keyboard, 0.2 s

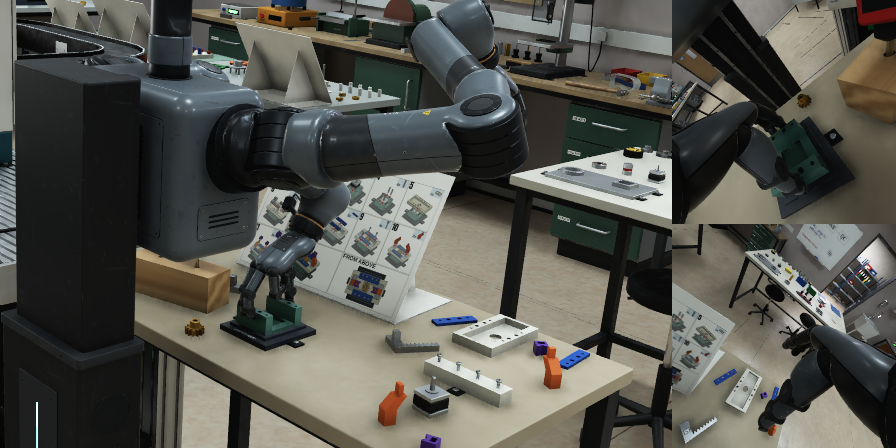R 277 348 1708, 0 100 0, 69 0 72, 96, tips 17 -13 122, 29 106 123, 6 107 125, -18 107 121. L -64 681 1702, 0 100 0, 70 0 72, 81, tips 17 3 124, 28 -95 125, 6 -95 124, -14 -43 56. Base. Camera 734, 2 29 96, 100 -8 0

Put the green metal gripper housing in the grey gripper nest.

L> f2 x11 thumb -2 25 0 index 1 -13 -1 middle 0 -12 1
